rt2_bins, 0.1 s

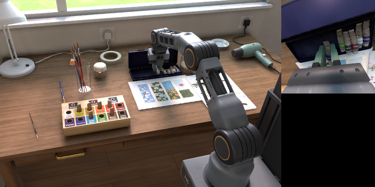R 109 -633 45, -3 -20 -98, -99 10 1, 17. Base. Camera 525 496 794, -23 -76 -61, -96 27 3

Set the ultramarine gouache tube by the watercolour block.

0 136 147 131 128 127 130 226 128 128 128
